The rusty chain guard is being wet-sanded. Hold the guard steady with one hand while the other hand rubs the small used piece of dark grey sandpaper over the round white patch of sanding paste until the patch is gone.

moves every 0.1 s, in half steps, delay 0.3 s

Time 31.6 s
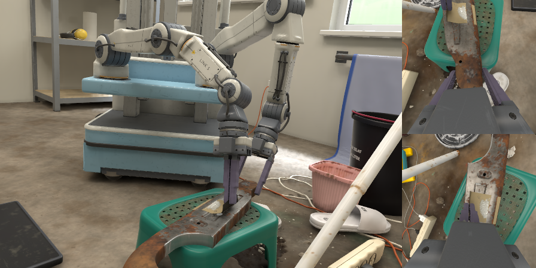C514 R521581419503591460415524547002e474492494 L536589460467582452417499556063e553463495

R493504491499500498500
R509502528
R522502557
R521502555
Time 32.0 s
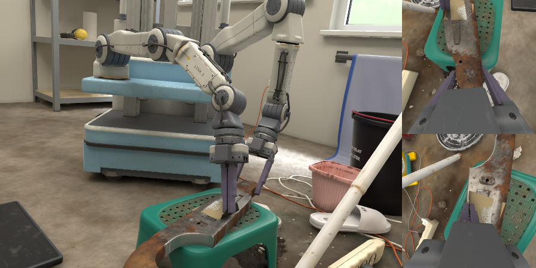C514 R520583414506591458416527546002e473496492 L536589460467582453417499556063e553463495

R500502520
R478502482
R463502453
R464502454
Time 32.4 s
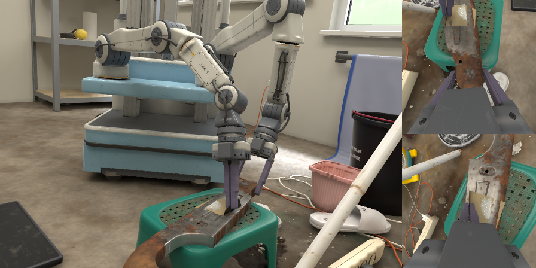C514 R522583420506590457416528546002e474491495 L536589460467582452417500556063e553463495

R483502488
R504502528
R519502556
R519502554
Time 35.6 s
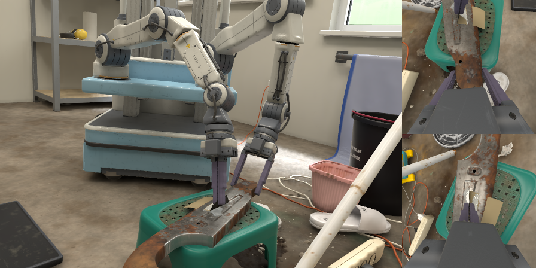C514 R516583424506590457416528546002e472482495 L536589460468582452417500556063e553463495

R500502480
R521502517
R536502546
R536502543
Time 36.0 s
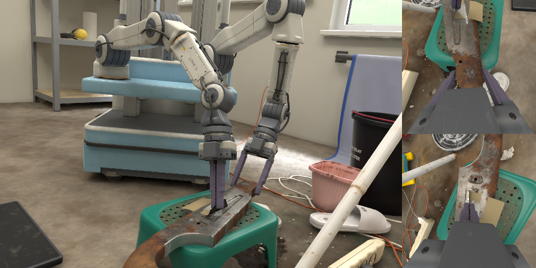C514 R514583417506590458416528546002e471486493 L536589460468582452417500556063e553463495

R517502509
R500502480
R493502472
R492502481
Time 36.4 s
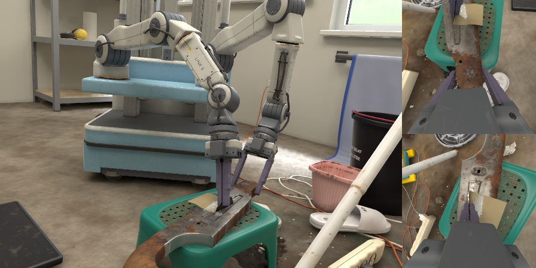C514 R518583422506590457416528546002e473485495 L536589460468582452417500556063e553463495

hold
hold
hold
hold
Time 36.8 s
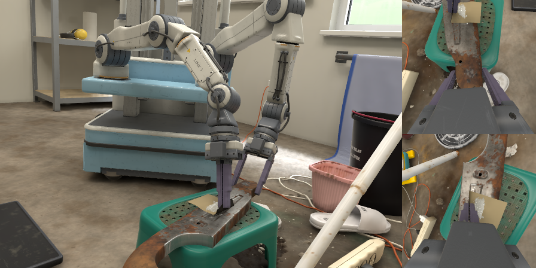C514 R518583419506590458416528546002e472487494 L536589460468582452417500556063e553463495

R491502476 L500502500502502499500
R486502460
R496502475
R516502510
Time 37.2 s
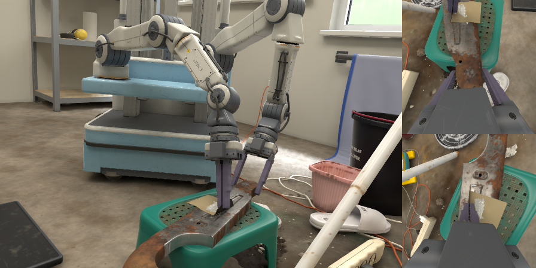C514 R518583419507590458416528546002e472487494 L536589460468582452417500556063e553463495

R534502540 L499502498
R540502550
R525502521
R502502483
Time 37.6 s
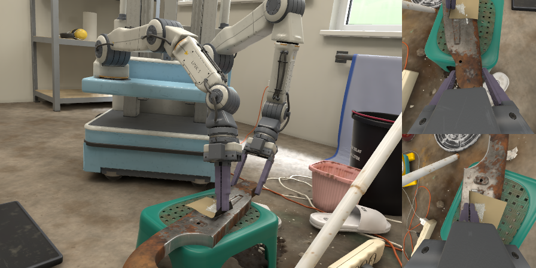C514 R518583417506590457416528546002e471490492 L536589460468582453417500556063e553463495

R484502451
R479502440
R495502468
R515502506
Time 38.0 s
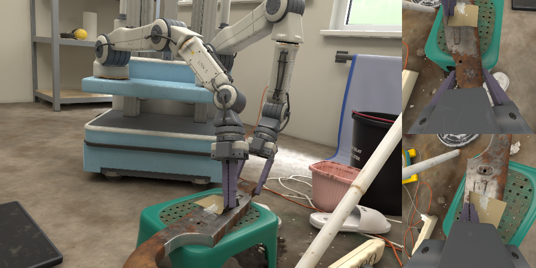C514 R521583419506590458416528546002e474489495 L536588460468582453417500556063e553463495

R532500541
R534502552
R514502527 L500502500
R488502491
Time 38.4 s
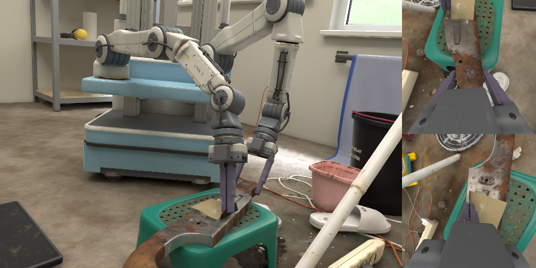C514 R520583415506590458416528546002e472495492 L536588460468582453417500556063e553463495

R468502459
R460502450
R475502479
R495502517
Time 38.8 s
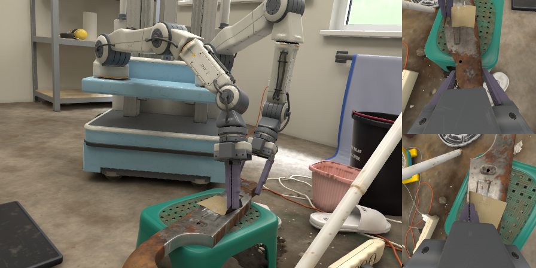C514 R522583419506590457416528546002e475492495 L536588460468582453417500556063e553463495

R514502550
R521502560
R506502531
R484502492
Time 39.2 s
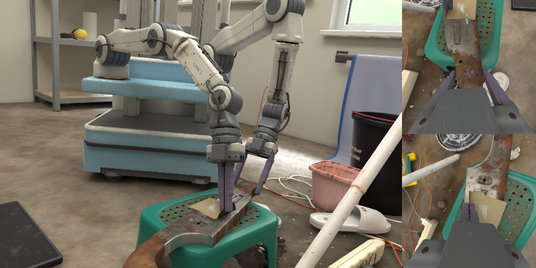C514 R519583416507590457416528546002e472493492 L536588460468582453417499556063e553463495

R466502460
R460502450
R475502479
R497502515
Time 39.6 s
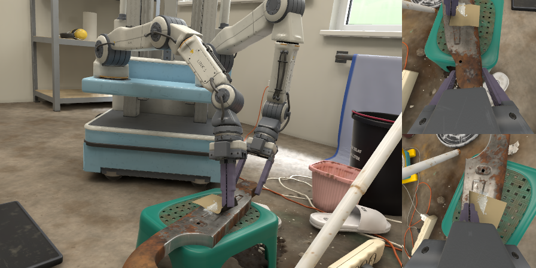C514 R520583420506590457416528546002e474488495 L536588460468582453417499556063e553463495

R514502550
R521502560
R505502532
R484502492
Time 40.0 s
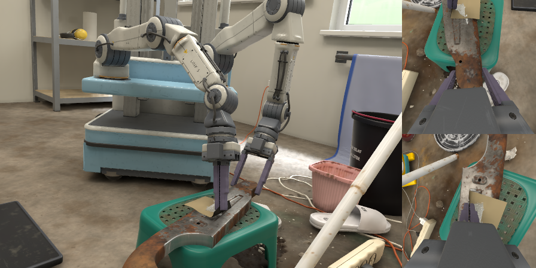C514 R516583417507590457416528546002e471488492 L536588460467582453417499556063e553463495

R466502460
R460502450
R474502477
R497502515
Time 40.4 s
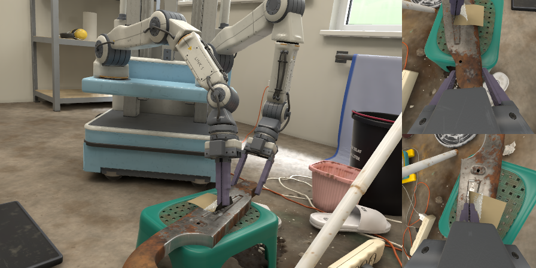C514 R517583422507590457416528546002e473484495 L536588460468582453417499556063e553463495

R514502550
R521502560
R505502532
R484502492
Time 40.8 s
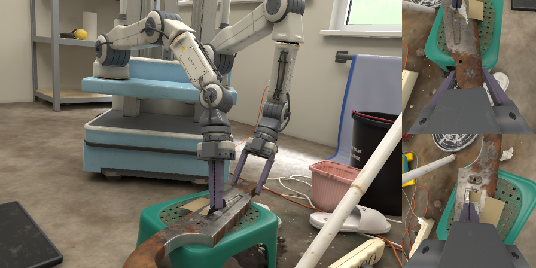C514 R514583419507590457416528546002e470485493 L536588460467582453417499556063e553463495

R467502458
R465502446
R486502470
R513502507
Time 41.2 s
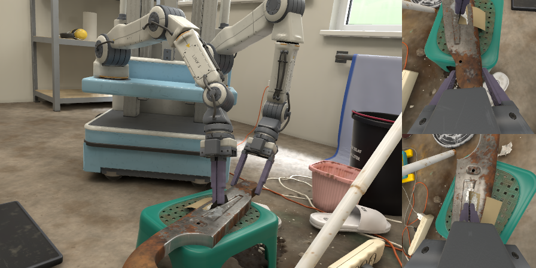C514 R514583423506590457416528546002e472481495 L536588460467582453417499556063e553463495

R534502540
R541502549
R525502519
R504502482
